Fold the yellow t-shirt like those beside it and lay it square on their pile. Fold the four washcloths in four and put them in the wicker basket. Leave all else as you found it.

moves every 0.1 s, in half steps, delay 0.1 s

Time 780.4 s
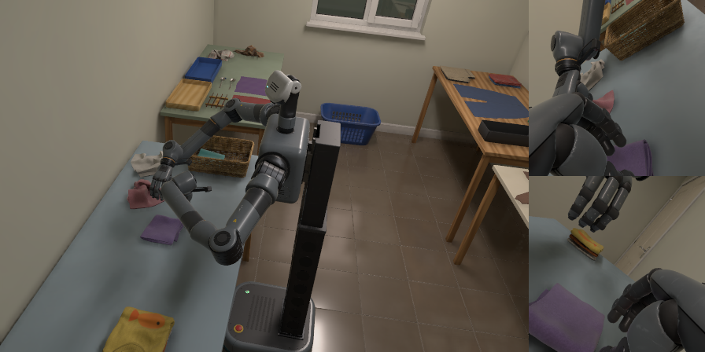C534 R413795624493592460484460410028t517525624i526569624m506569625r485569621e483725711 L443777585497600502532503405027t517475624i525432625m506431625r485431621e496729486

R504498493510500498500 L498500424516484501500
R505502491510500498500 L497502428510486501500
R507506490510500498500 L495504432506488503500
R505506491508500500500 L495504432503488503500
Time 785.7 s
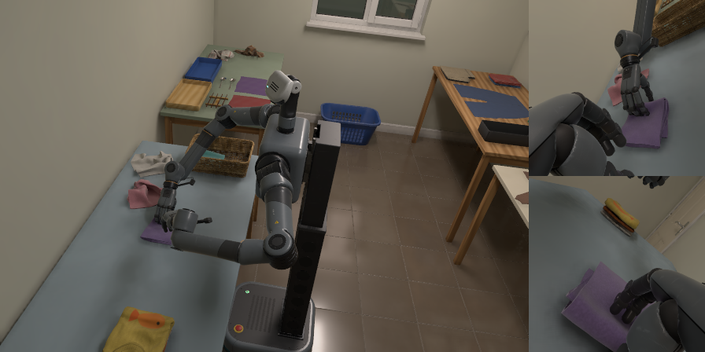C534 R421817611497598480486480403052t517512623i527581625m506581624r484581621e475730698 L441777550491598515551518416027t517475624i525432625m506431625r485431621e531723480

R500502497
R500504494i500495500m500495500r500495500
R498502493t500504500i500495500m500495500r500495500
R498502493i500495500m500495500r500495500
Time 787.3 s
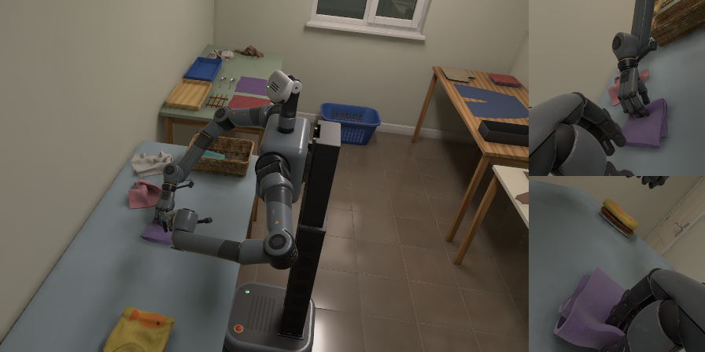C534 R420817606497598479486479403016t516526624i525559625m506559625r487557621e473730695 L441777550491598515551518416027t517475624i525432625m506431625r485431621e531723480

R500506494i499493499m500494499r501494500
R500506494i499493499m500494499r501494500
R500506497i499493499m500494500r501494499
Ri499493499
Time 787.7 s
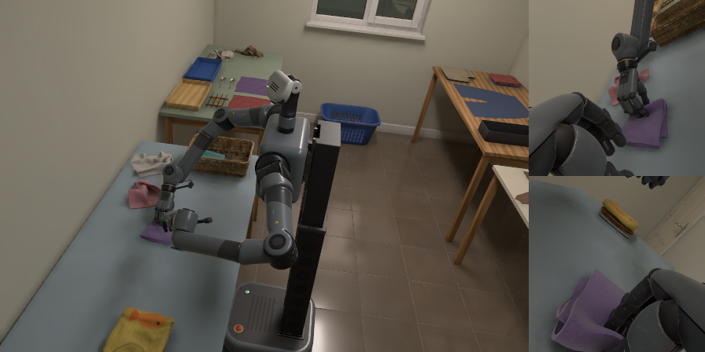C534 R420816605497598479486479403015t516523624i524554626m506554625r487550622e473730694 L441777550491598515551518416027t517475624i525432625m506431625r485431621e531723480

Rt501508499i500496499m500499499
R501506501t502520496i499491497m500496497
Rt503531491i499486494m500492496
Rt504538486i499482491m500490495
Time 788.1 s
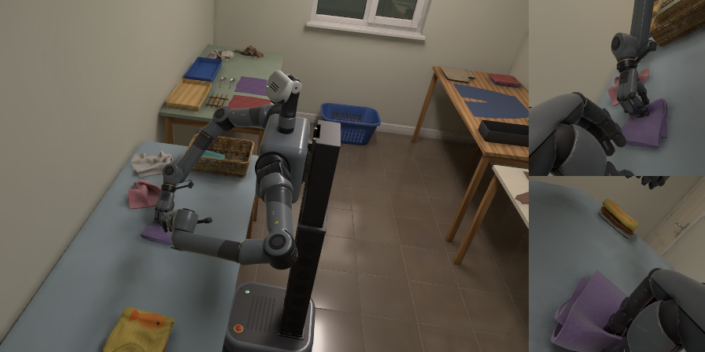C534 R420816605497598480486479403008t515527624i524550625m506553624r487549621e473730694 L441777550491598515551518416027t517475624i525432625m506431625r485431621e531723480

hold
hold
Rm500490496
R501502501499500501500
R501490501494500500500i498481492
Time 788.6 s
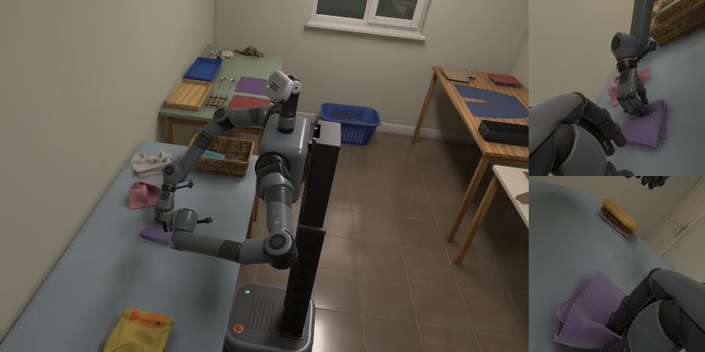C534 R420816605497598479486479403006t515529623i524550625m506553625r487549621e473730695 L441777550491598515551518416027t517475624i525432625m506431625r485431621e531723480

R501476501492500500500
R500462503489500500500t505533487m500489495
R501452501487500502500t505534487i499482491
R501446499490500502500
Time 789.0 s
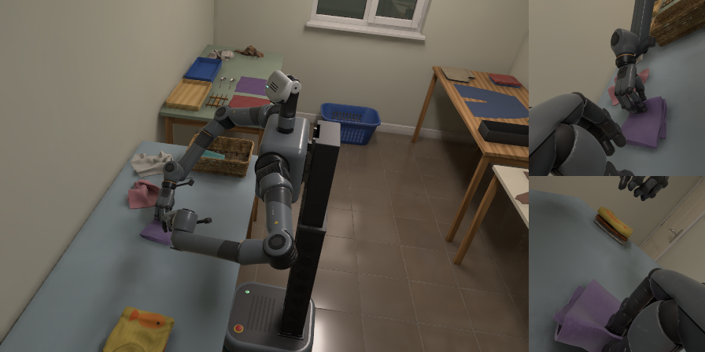C534 R420810605496596473486473405005t515529624i524549625m506552625r487549621e475729699 L441777549491598515551518416027t517475624i525432625m506431625r485431621e531723480

R501442496492500500500
R501438496492500500500
R503438497493498502500
R503436500496498502500m500488494
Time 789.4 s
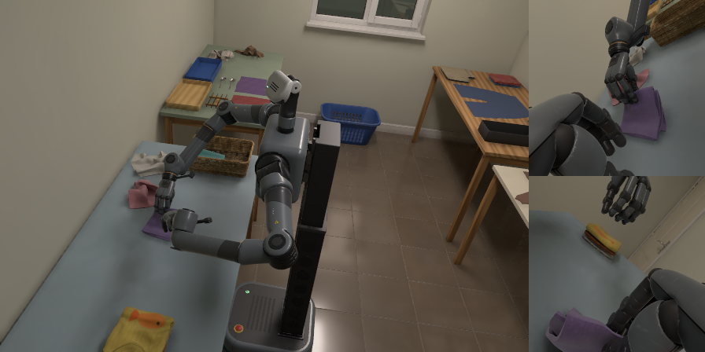C534 R421797604495594467486467407005t515530624i524550625m506553625r487549621e477723703 L441777549491598515551518416027t517475624i525432625m506431625r485431621e531723480

R504440507497500500500
R509444514
R512448519
R512452522
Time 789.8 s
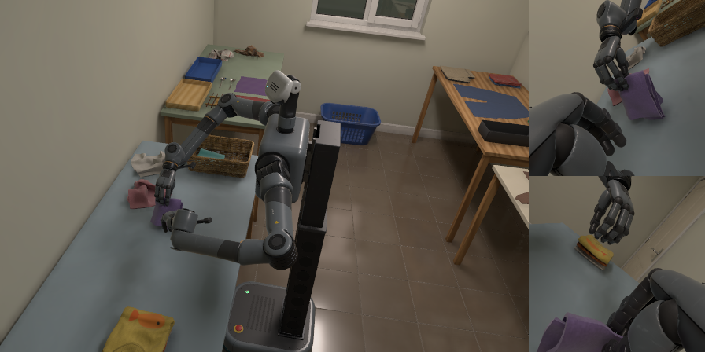C534 R422784606494594465487465407005t515530623i524550625m506553625r487549621e479715708 L441777550491598515551518416027t517475624i525432625m506431625r485431621e531723480

R510460521501500499500
R508468518
R506478514
hold
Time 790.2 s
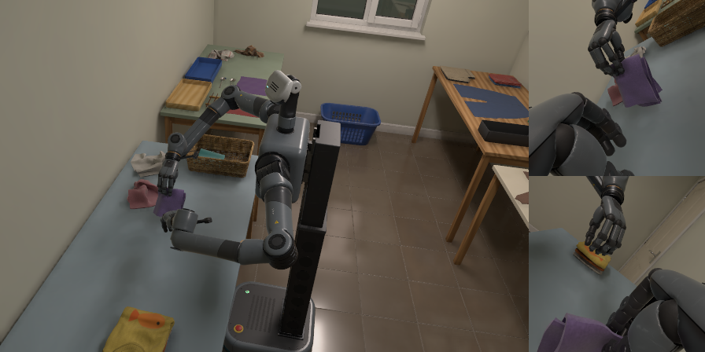C534 R424776610495594466486466407005t515530624i524550625m506553625r487549621e481709712 L441777550491598515551518416027t517475624i525432625m506431625r485431621e531723480

hold
hold
hold
hold
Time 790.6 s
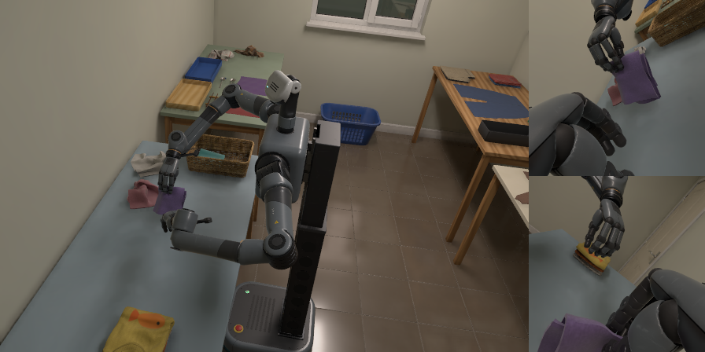C534 R424776611495594466486466407005t515530624i524550625m506553625r487549621e481709712 L441777550491598515551518416027t517475624i525432625m506431625r485431621e531723480

hold
hold
hold
hold
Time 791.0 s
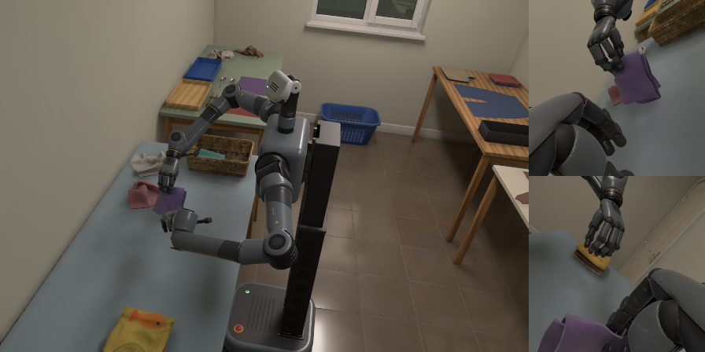C534 R424776611495594466486466407005t515530624i524550625m506553625r487549621e481709712 L441777550491598515551518416027t517475624i525432625m506431625r485431621e531723480

hold
hold
hold
hold
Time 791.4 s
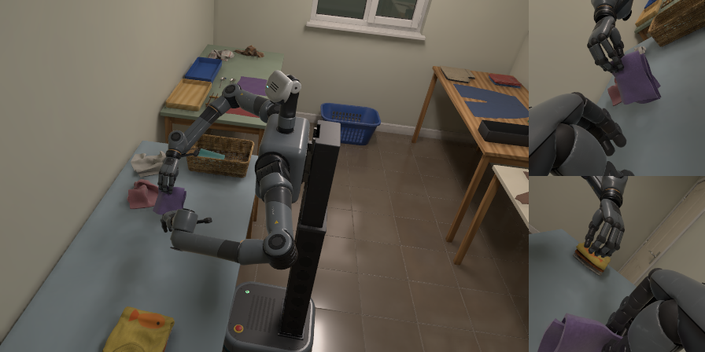C534 R424776611495594466486466407005t515530624i524550625m506553625r487549621e481709712 L441777550491598515551518416027t517475624i525432625m506431625r485431621e531723480

hold
hold
hold
hold
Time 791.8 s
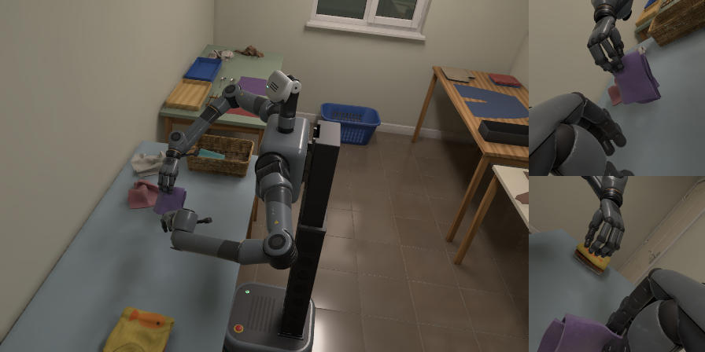C534 R424776611495594466486466407005t515530624i524550625m506553625r487549621e481709712 L441777550491598515551518416027t517475624i525432625m506431625r485431621e531723480

hold
hold
R506494511
R513488524
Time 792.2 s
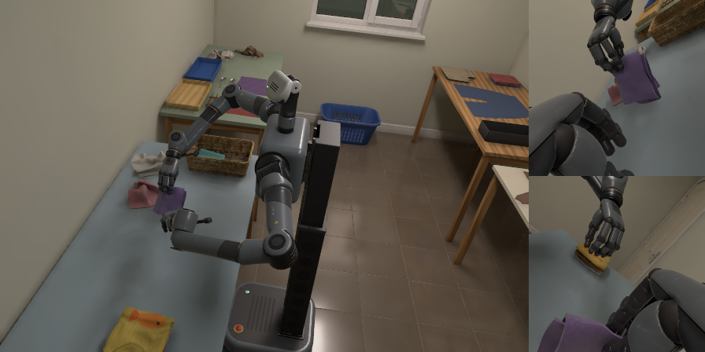C534 R424776611495594466486466407005t515530624i524550625m506553625r487549621e482709713 L441777550491598515551518416027t517475624i525432625m506431625r485431621e531723480

R516484532
R521484536503500500500
R522484540
R524482542
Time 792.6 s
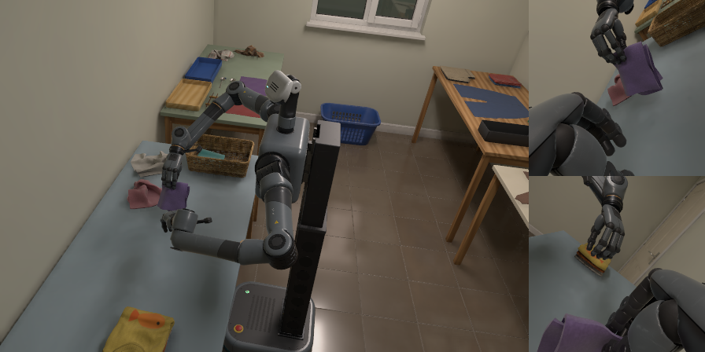C534 R428773618495594467486467407005t515530624i524550625m506553625r487549621e488705718 L441777550491598515551518416027t517475624i525432625m506431625r485431621e531723480

R525482546501502499500
R528480549
R533480553
R535482556501500499500
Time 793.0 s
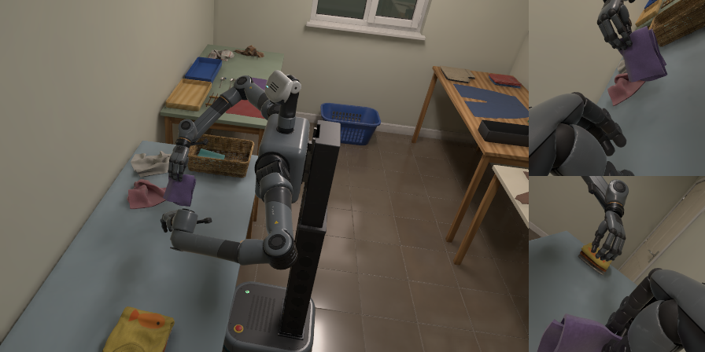C534 R434769628495595468485468407005t515530624i524550625m506553625r487549621e498701725 L441777550491598515551518416027t517475624i525432625m506431625r485431621e531723480

R536484558
R537488560503502500500
R540490563
R543492562501500499500
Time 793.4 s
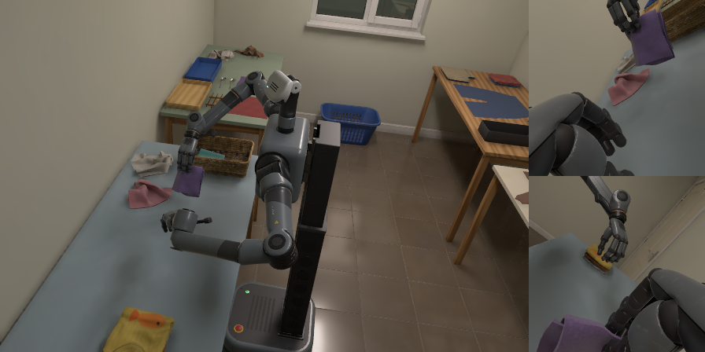C534 R442765641494595469484469406005t515530624i524550625m506553625r487549621e512696730 L441777550491598515551518416027t517475624i525432625m506431625r485431621e531723480

R544494564
R548496565503498497500
R551496568504498498500
R551496568
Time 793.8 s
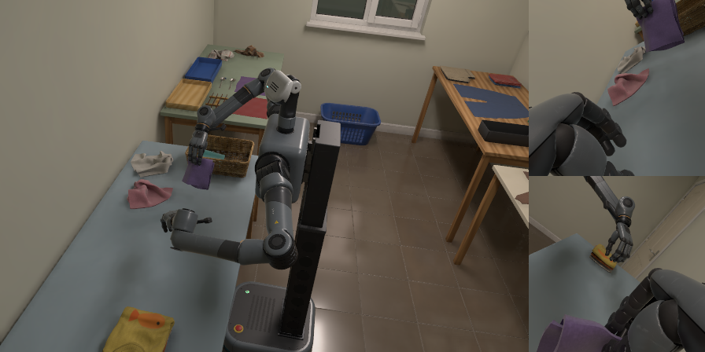C534 R452764655495595471484470406005t515530624i524550625m506553625r487549621e527692732 L441777550491598515551518416027t517475624i525432625m506431625r485431621e531723480

R554496568503498497500
R554498571503498497500
R553500572
R550502572501498499500
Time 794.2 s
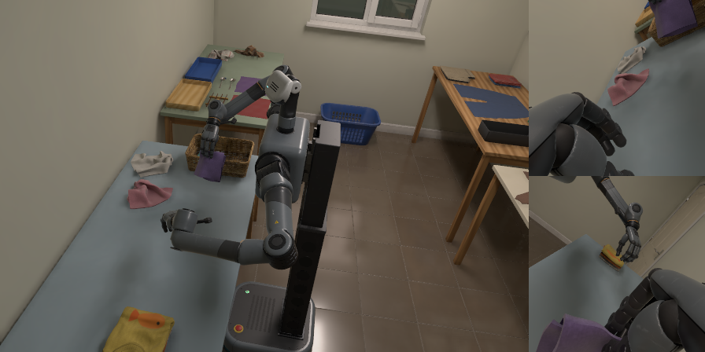C534 R463763670495596472484472405005t515530624i524550625m506553625r487549621e543687731 L441777550491598515551518416027t517475624i525432625m506431625r485431621e531723480

R550506575
R550514578500496500500
R543520577
R532524577499498499500
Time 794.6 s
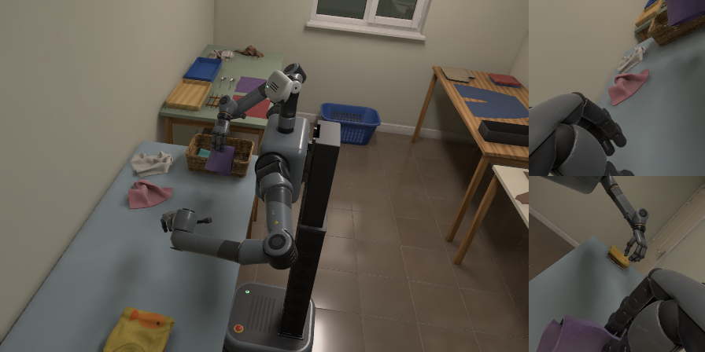C534 R474765686495596472486471405005t515530624i524550625m506553625r487549621e552683728 L441777550491598515551518416027t517475624i525432625m506431625r485431621e531723480

R522534576496498499500
R516544573
R513552570497500500500
R512552566497500500500
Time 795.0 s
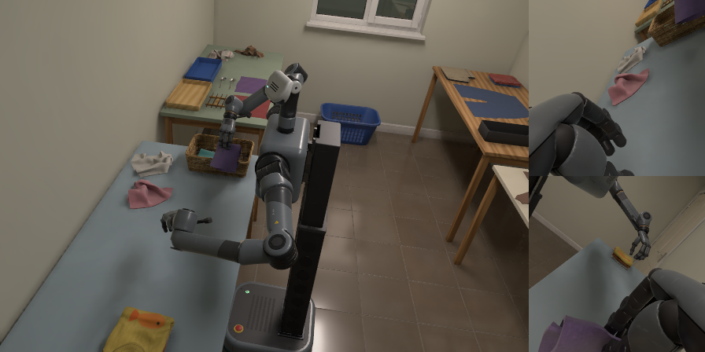C534 R478773702495595469487468406005t515530624i524550625m506553625r487549621e549685729 L441777550491598515551518416027t517475624i525432625m506431625r485431621e531723480

R510552562
R509552558
R509554555
R509554552503500500500
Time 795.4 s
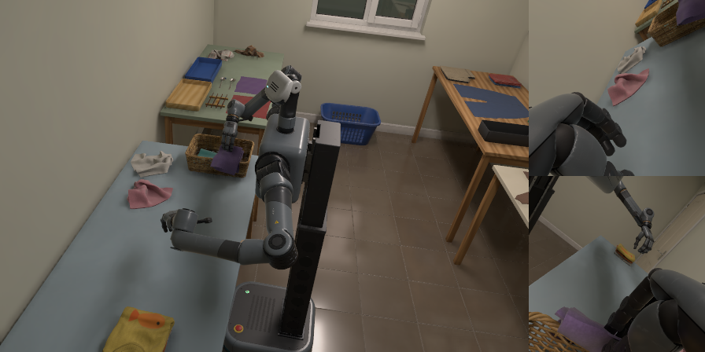C534 R480784715495594467487467407005t515530624i524550625m506553625r487549621e542691732 L441777550491598515551518416027t517475624i525432625m506431625r485431621e531723480

R507552548506500500500
R505550544507500498500e468520505
R505548541510500498500
R502544538510500498500
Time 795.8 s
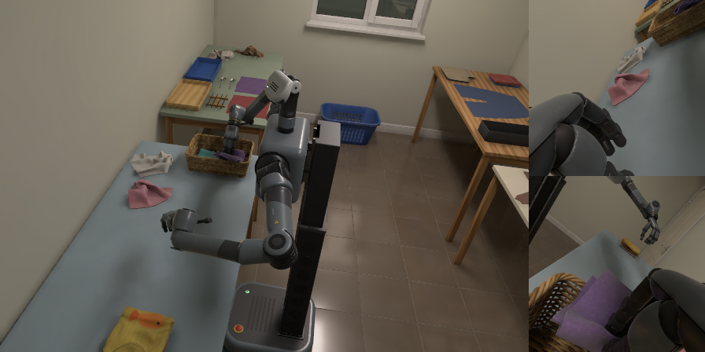C534 R482796726496595470487470406005t515530624i524550625m506553625r487549621e535696734 L441777550491598515551518416027t517475624i525432625m506431625r485431621e531723480

R508542535510500498500
R507536537511500500500
R505530535513500498500
R505526532513500498500
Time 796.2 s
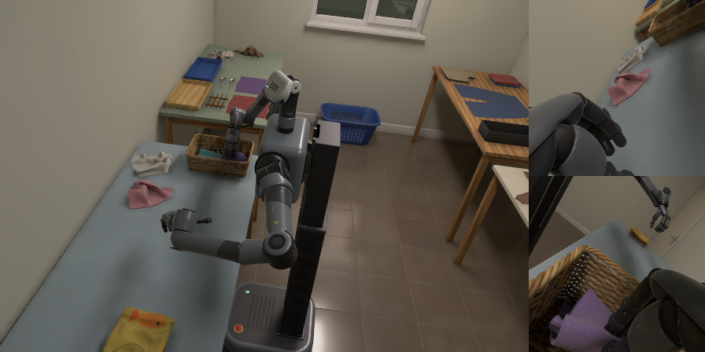C534 R483804734497597477486477404005t515529624i524550625m506552625r487549621e531701734 L441777550491598515551518416027t517475624i525432625m506431625r485431621e531723480

R505522530510500498500t505534487
R504516525510500498500
R502508516
hold
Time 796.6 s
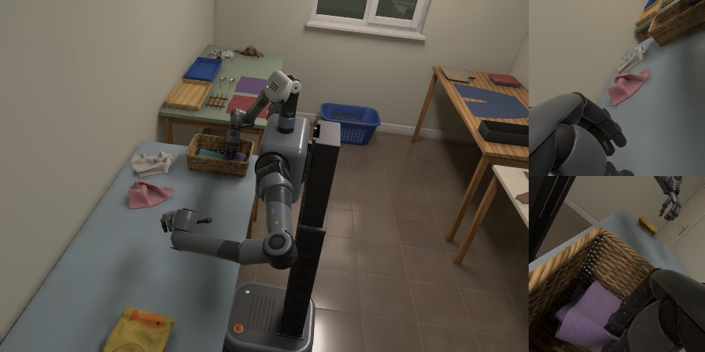C534 R484809740498599484486484402005t515529624i524550625m506552625r487549621e530702734 L441777550491598515551518416027t517475624i525432625m506431625r485431621e531723480

hold
hold
R500500500
R500502503
R502506507503500500500
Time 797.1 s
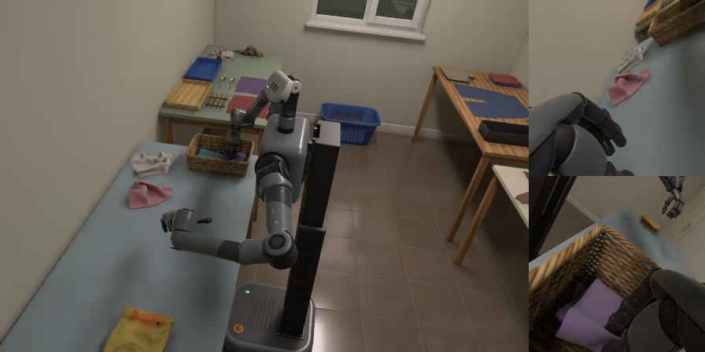C534 R484809740498599484486484402005t515529624i524550625m506552625r487549621e530703734 L441777550491598515551518416027t517475624i525432625m506431625r485431621e531723480

R503510508
R505514513
R505514513
R503512511503500500500
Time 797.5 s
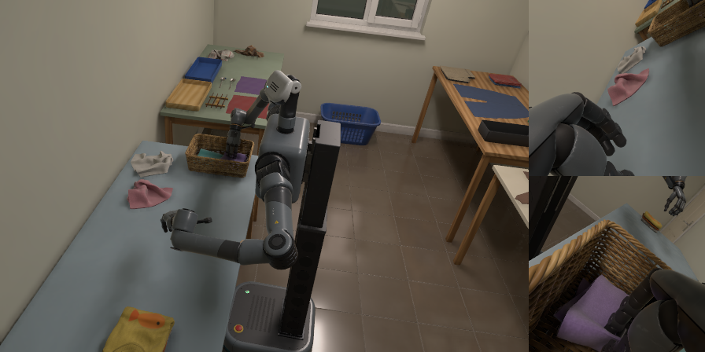C534 R484812743498599485486485402005t515529624i524550625m506552625r487549621e529705734 L441777550491598515551518416027t517475624i525432625m506431625r485431621e531723480

R502508507
R503504506
hold
hold
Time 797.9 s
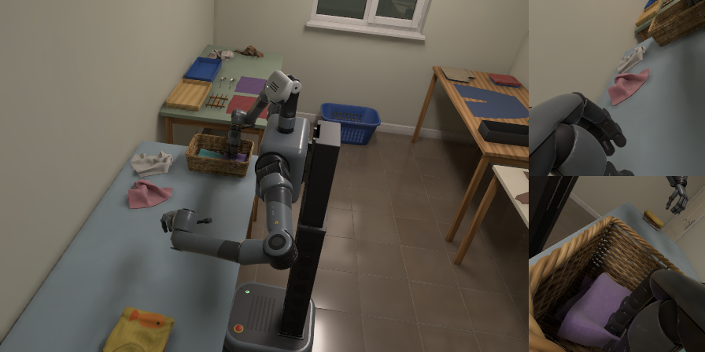C534 R485813744498599486486486402005t515529624i524550625m506552625r487549621e528705734 L441777549491598515551518416027t517475624i525432625m506431625r485431621e531723480

hold
R500502500t505531489i499484493m500492496r500501500
Rt503516495i500501500m500503499r499508500
R500502497t502499499i502516501m500514500r498518501
Rt501492500i502517500m500518501r498521501
R498502496t501489500i502519499m500517500r499513499
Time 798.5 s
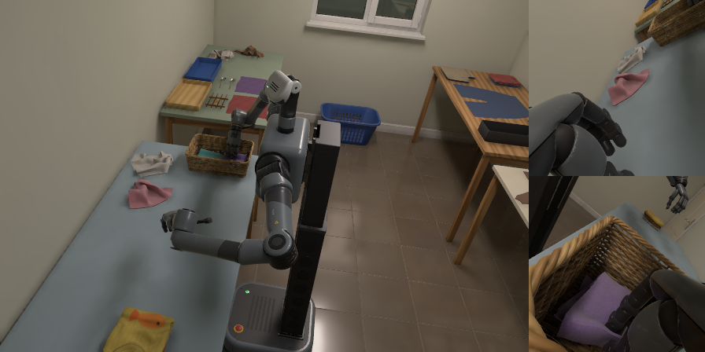C534 R485813743498599487486486402013t516530623i525559626m506561625r486562622e528705734 L441777550491598515551518416027t517475624i525432625m506431625r485431621e531723480

R498500493i501515498m500513499r499507499
Rt500497500i501506500m500509499
R498500496i500500501
R500500497499500499500t500501500i500498500m500502500
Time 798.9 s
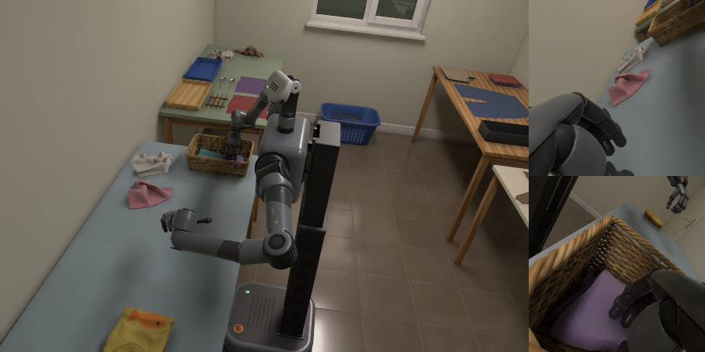C534 R485813743498599487486487402039t517520624i526574625m506577624r485572621e529705734 L441777550491598515551518416027t517475624i525432625m506431625r485431621e531723480

R500500497t500504500i500499500m500502501r500499500
Rt500507499i500498499m500499500r500498500
Rt501510498i500496499m500498500
Rt501510498i500495499m500497500
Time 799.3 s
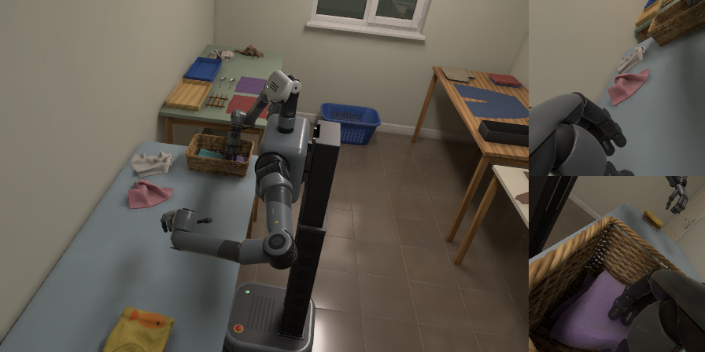C534 R484813742498599486486486402033t517525623i526572624m506577624r485571621e528705734 L441777550491598515551518416027t517475624i525432625m506431625r485431621e531723480

Rt500505499i500497500r500499500
Rt500501500i500499500r500498500
Rt500498501i500501500m500499500
Rt500497501r500498500
R501490501t500497501
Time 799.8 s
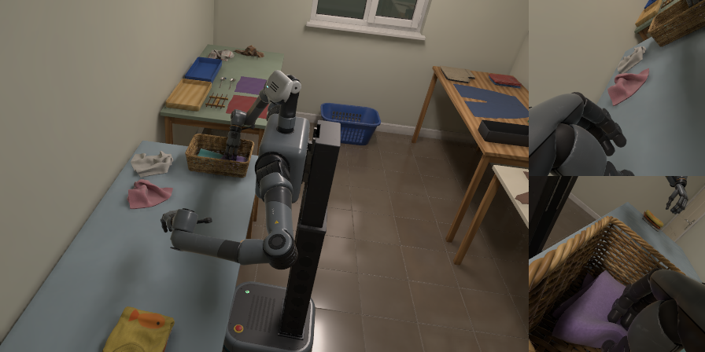C534 R484813742498599486486486402025t517531622i526569624m506575624r485569621e528705734 L441777550491598515551518416027t517475624i525432625m506431625r485431621e531723480

R502476504i500501501
R500464506501500501500t500498500
R499458501t499493500i500503500m500498500r500505500
R499452499503500500500i500502500
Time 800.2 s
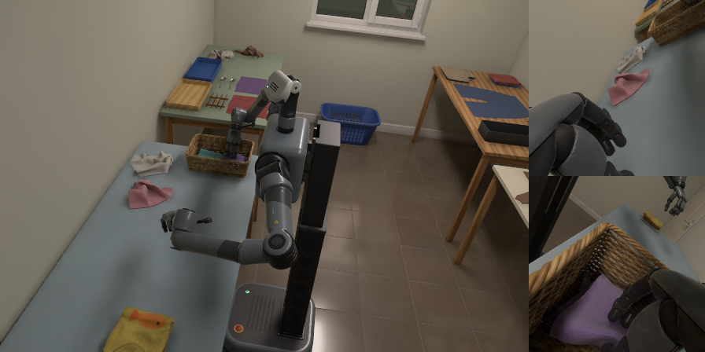C534 R485807743498599487486487402028t517528623i526570625m506574624r486568621e532701734 L441777550491598515551518416027t517475624i525432625m506431625r485431621e531723480

R497458497
hold
R499496499
hold
